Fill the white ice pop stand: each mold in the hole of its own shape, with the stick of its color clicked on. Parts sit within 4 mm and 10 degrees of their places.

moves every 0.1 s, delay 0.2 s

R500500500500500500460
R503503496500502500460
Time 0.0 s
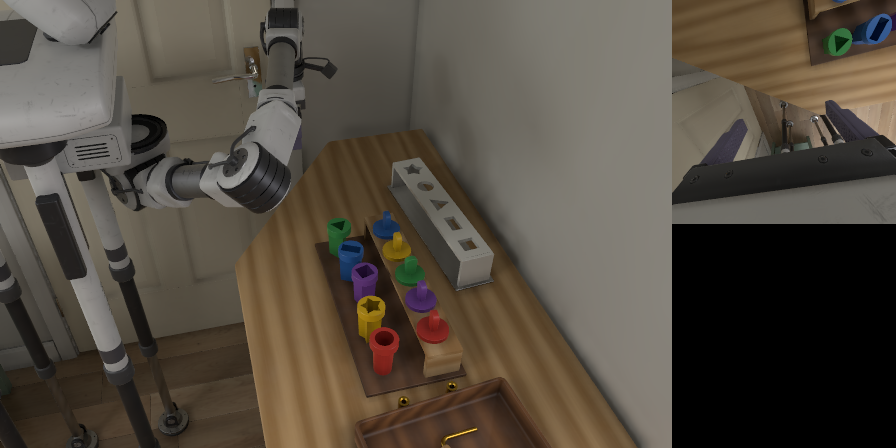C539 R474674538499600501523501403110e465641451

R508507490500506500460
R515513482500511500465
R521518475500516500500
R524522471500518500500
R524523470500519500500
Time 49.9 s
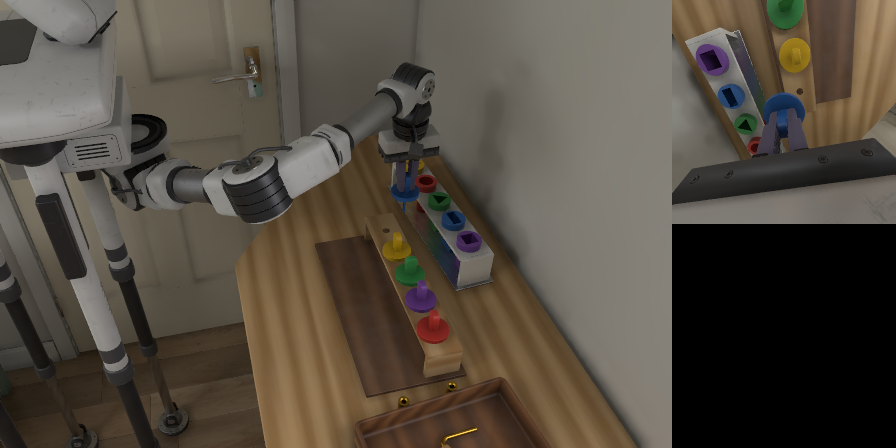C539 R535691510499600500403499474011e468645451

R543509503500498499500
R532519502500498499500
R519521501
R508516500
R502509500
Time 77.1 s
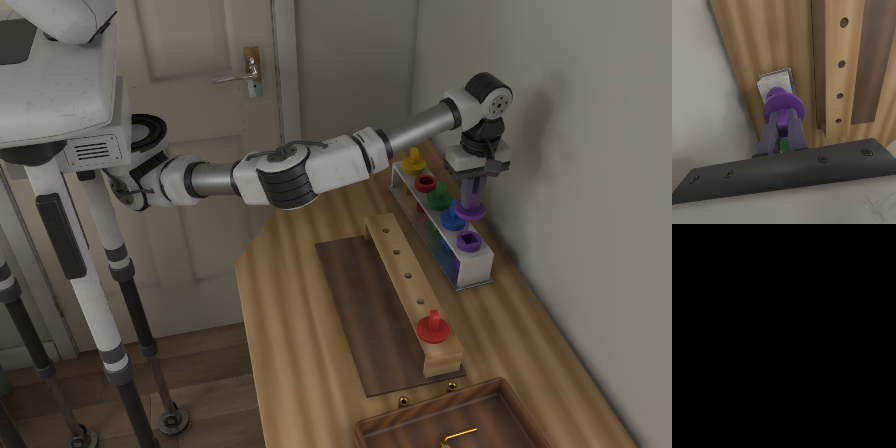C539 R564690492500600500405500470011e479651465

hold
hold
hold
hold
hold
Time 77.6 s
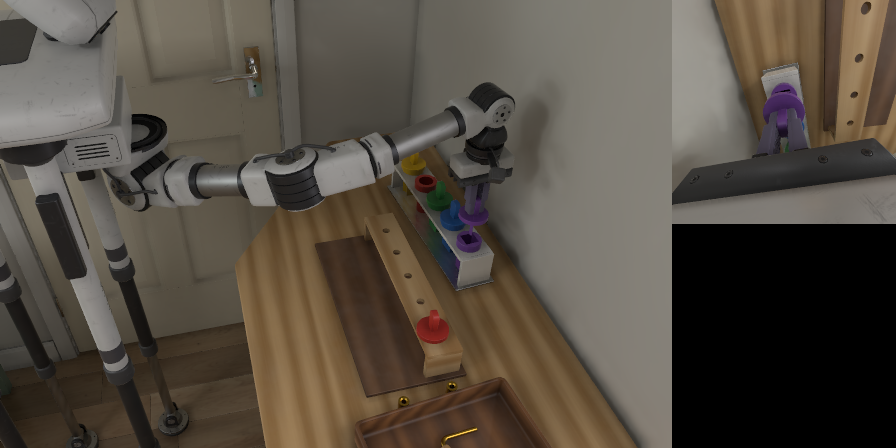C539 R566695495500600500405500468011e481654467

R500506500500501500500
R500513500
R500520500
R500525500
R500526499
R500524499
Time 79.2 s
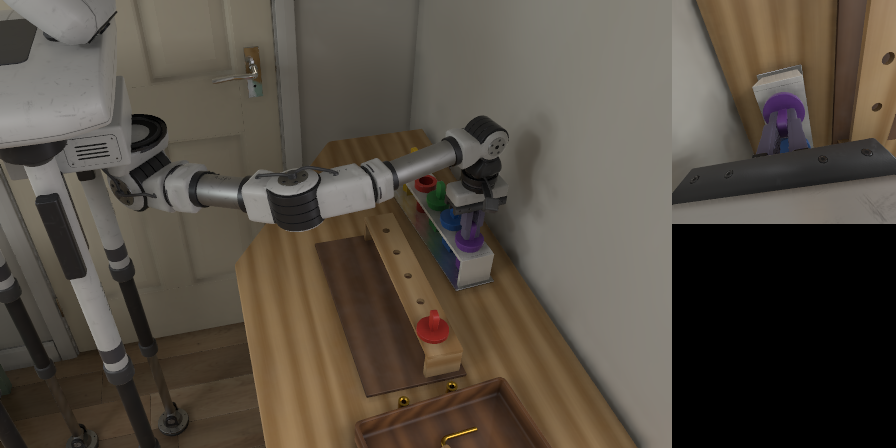C539 R566712495500600500405500469011e481662463

hold
hold
hold
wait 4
R500495500
R500485500
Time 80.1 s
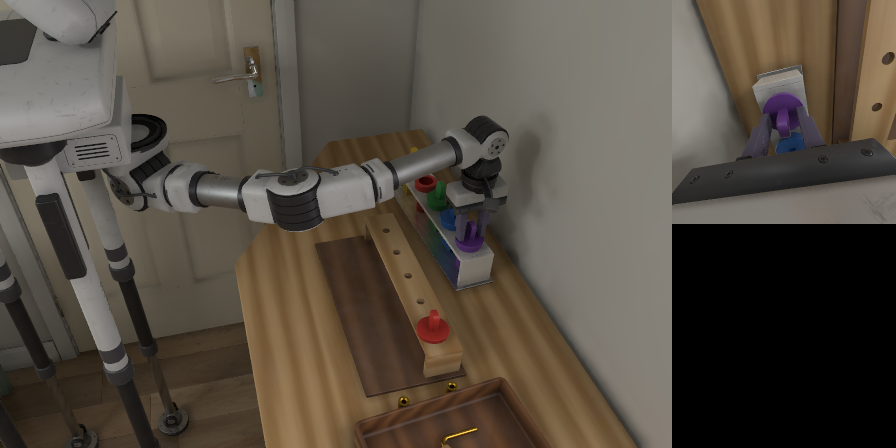C539 R566712495500600500405500469036e481662463

R499472497500501500500
R496462492500502500500
R491462483500502500500
R486470470500503500500
R483480460500504500500
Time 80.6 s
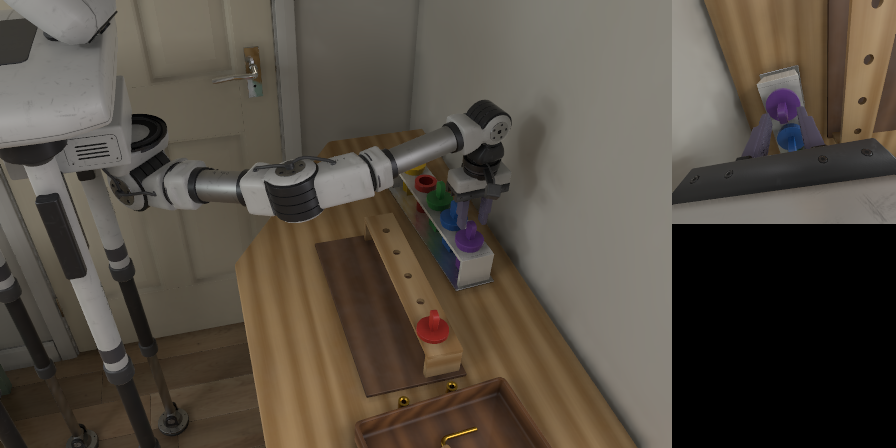C539 R565701493500600500404500471036e480656464

R481488456500503500500
R480494456500503500500
R480497455500503501500
R480501455500503501500
R480505455500504500500
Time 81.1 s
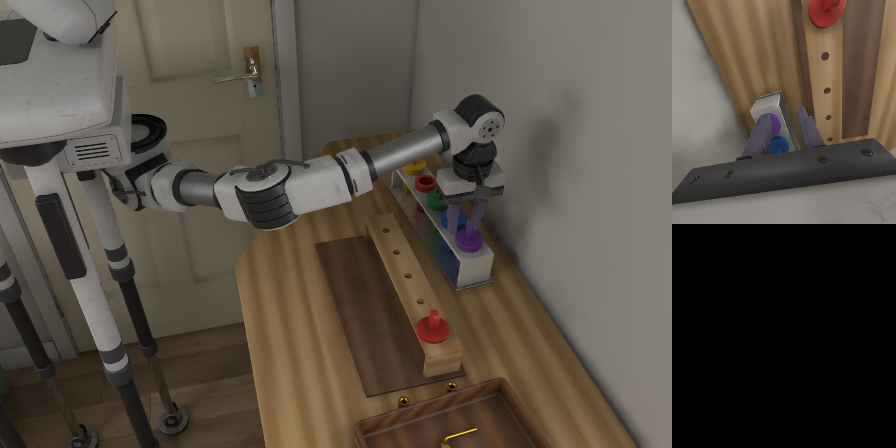C539 R556690473501600500403501476036e470651450

R480509456500504500500
R481513456500503500500
R483518461500503501500
R486523468500503501500
R491523479499502500500
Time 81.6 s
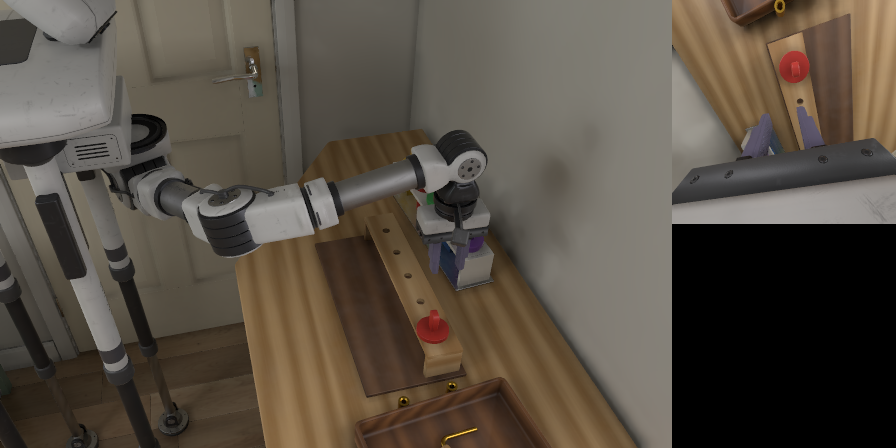C539 R546693451501600500402501482036e456653436

R495519489
R498511497500501500500
R500505499
hold
hold
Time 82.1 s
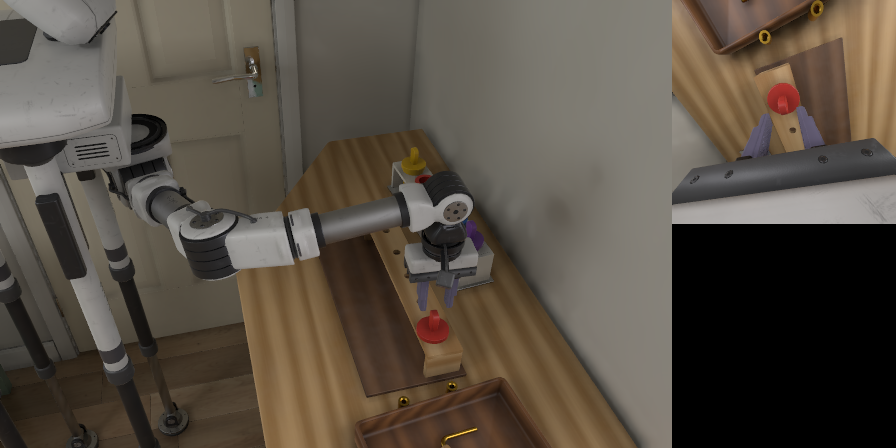C539 R540704439500600500401500486036e450658430

hold
R500509500500501500500
R500519499500502500500
R500526499
R501526500
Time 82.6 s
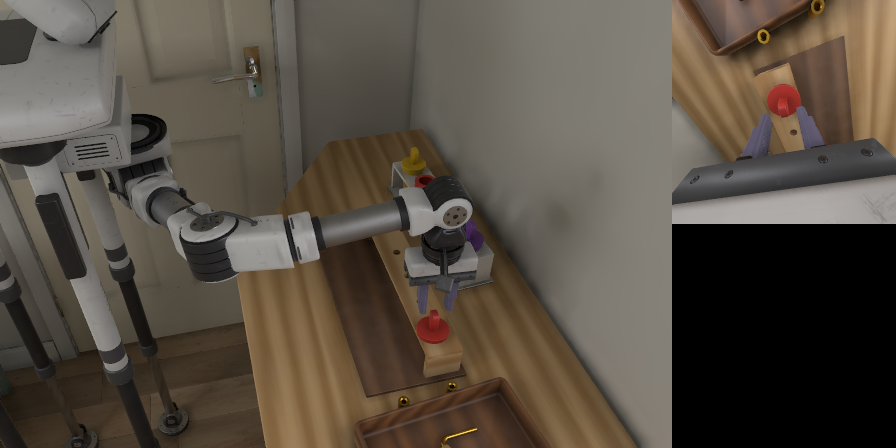C539 R541707439500600500401500487036e450658430

R500519500
R500510500
R500504500
hold
hold
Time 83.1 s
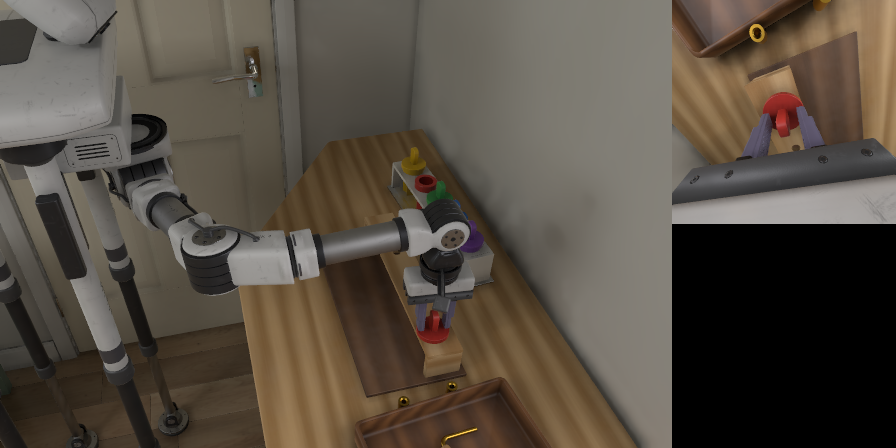C539 R541716439500600500401500488036e450664428

R500500500500500500464
hold
hold
hold
hold
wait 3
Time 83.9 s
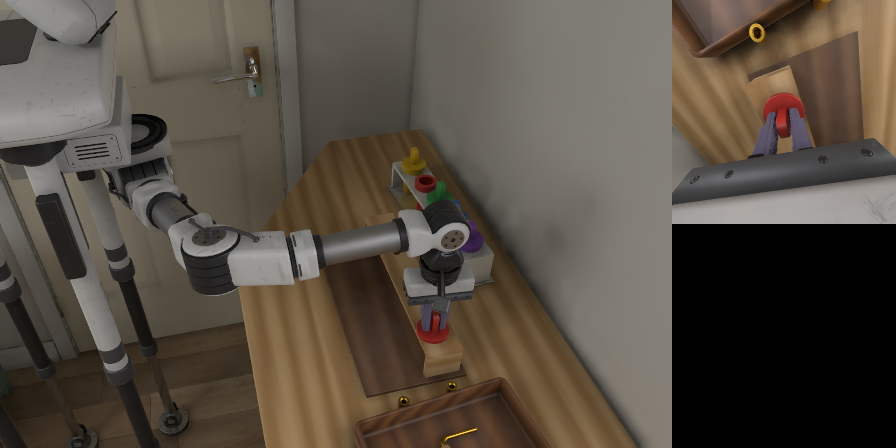C539 R541717439500600500401500488017e450664428

R500498500
R500489500
R500476500
R500461502
R500450505
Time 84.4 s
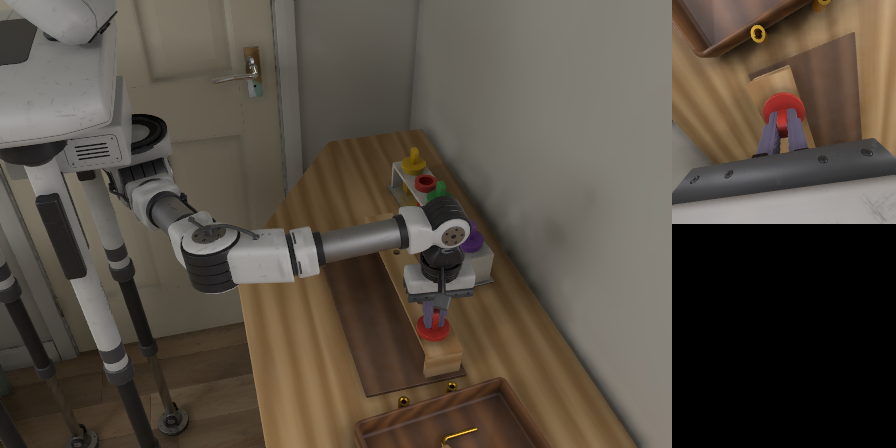C539 R541715439500600500401500488011e450663428

R501450517500498500500
R502456530
R503465542500497501500
R503472548500497501500
R503478551500498500500
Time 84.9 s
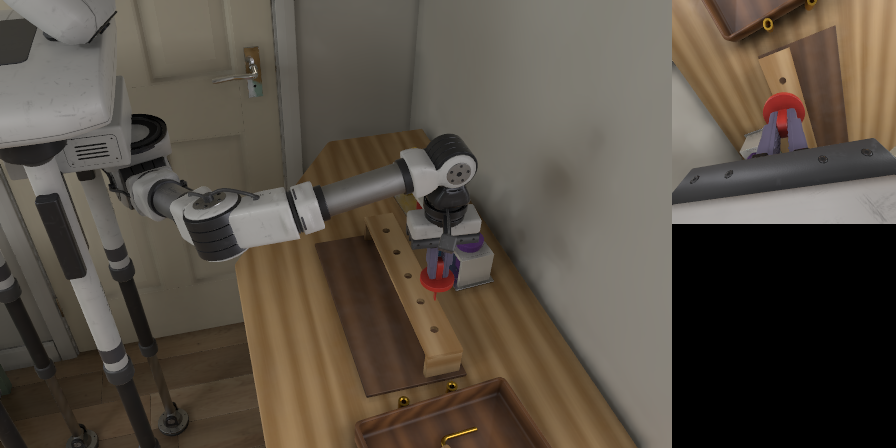C539 R541689448500600500401500486011e453651433

R504482553500498500500
R504486554500497500500
R504488555500497500500
R504490555500498500500
R504493556501498500500
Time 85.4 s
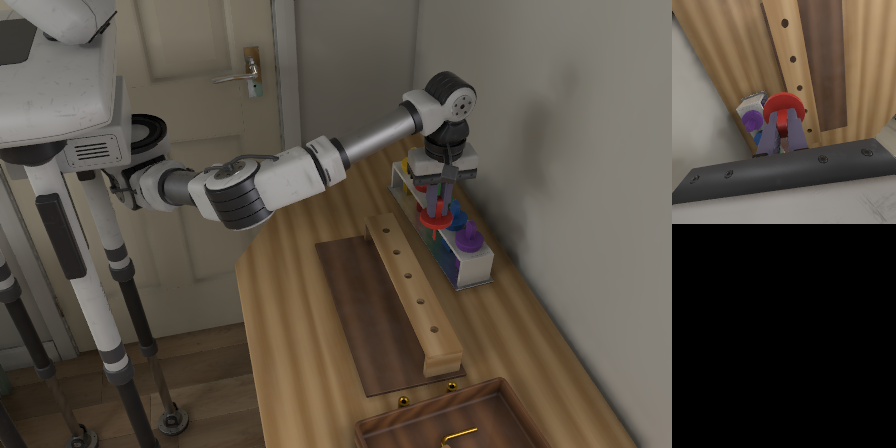C539 R543679473500600499402500481011e461644444

R504496556501497500500
R504497555
R504500555500498499500
R505503556500497499500
R505506555500497500500
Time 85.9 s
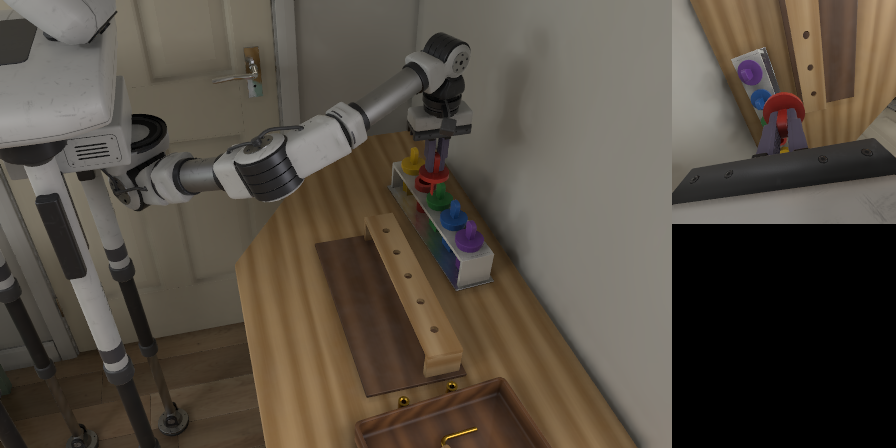C539 R546675507500600500403500477011e471641458

R504510554501498500500
R504516553501498500500
R504522549500497500500
R503529539
R502532527500498500500
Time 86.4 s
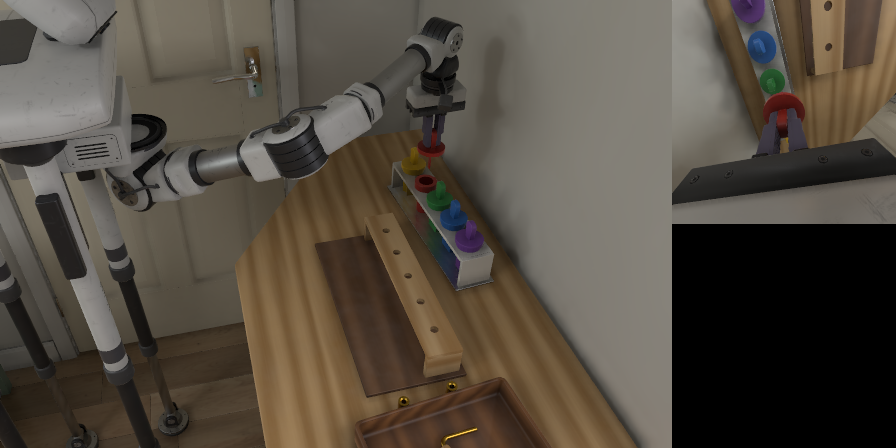C539 R548681536500600500404500472011e481643476

R502526515
R501518506
R500509501
hold
hold
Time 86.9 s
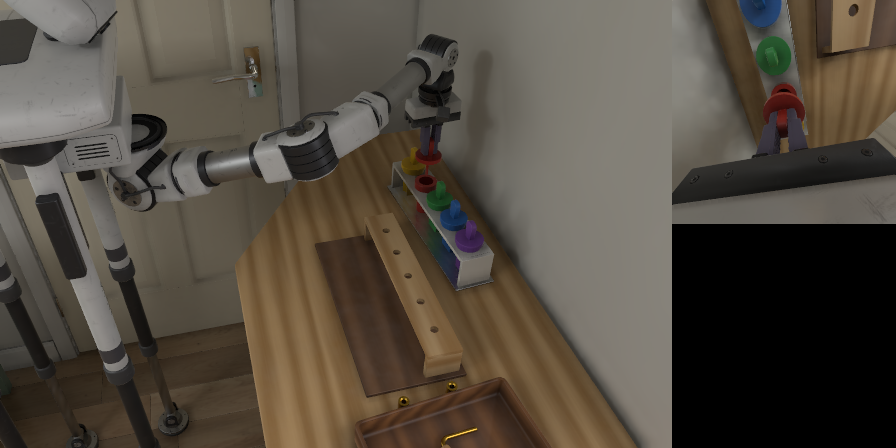C539 R549694547500600499405499470011e485650484

R500500500
R500501500
R500506500
R500512501
R500519501
R500524500
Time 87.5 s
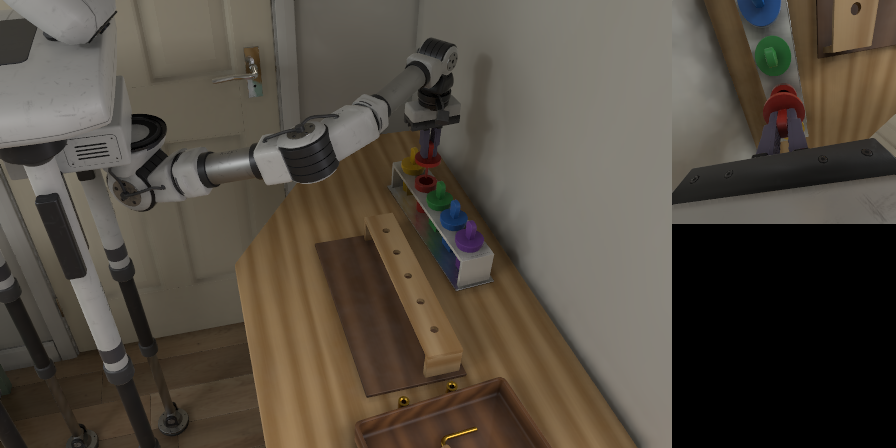C539 R549697546500600499405500470011e486651483

R500526499501499500500
R501525499
R501523500
R501527500
R501525500
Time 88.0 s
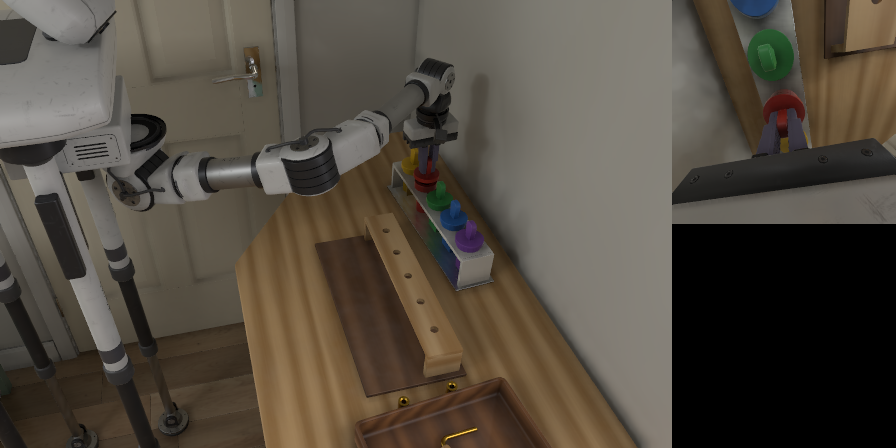C539 R549707547500600501405501469011e486656481

R501514500
R501506500
R501501500
R500500500
R500499500
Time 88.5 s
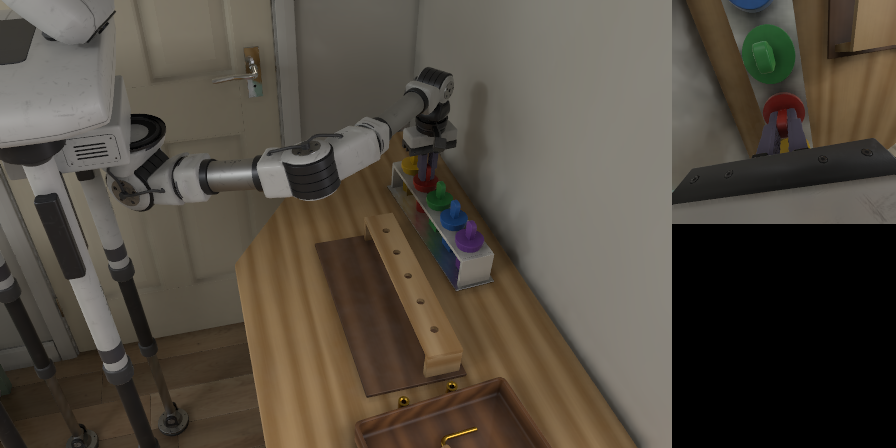C539 R549712547500600500405500469011e487658480

hold
hold
R500500500499500500525
hold
hold
hold
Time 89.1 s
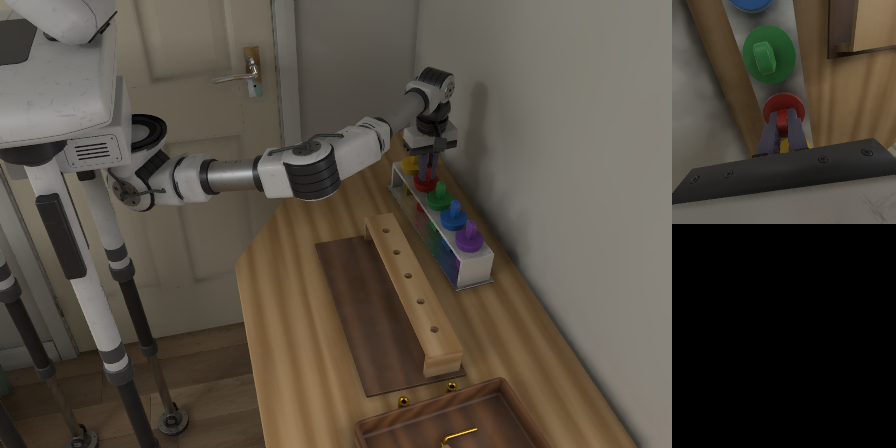C539 R549712547500600500405500469011e487658480

hold
hold
R500498500
R500489500
R499478500
